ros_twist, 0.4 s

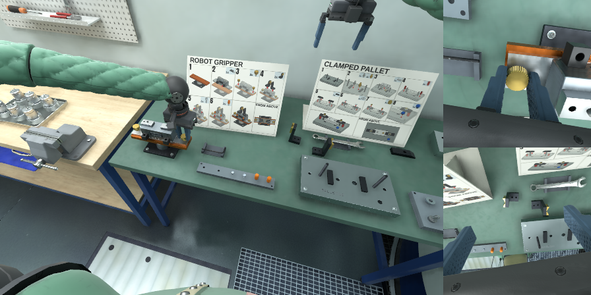R 873 -250 1247, 0 0 -100, 0 -100 0, 110. L 671 240 952, -1 0 -100, 22 98 0, 26. Base. Head 8 49. Camera 142 12 1544, 64 10 -77, 15 -99 0

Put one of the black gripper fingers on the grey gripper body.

right_twist: {linear: {x: 0.000, y: 0.000, z: 0.000}, angular: {x: 0.00, y: 0.00, z: 0.00}}
right_gripper: {position: 0.110}
left_twist: {linear: {x: 0.001, y: -0.002, z: 0.018}, angular: {x: 0.00, y: 0.00, z: 0.00}}
left_gripper: {position: 0.038}
cmd_vel: {linear: {x: 0.000, y: 0.000}, angular: {z: 0.000}}
head: {pan: 0.00, tilt: 0.00}
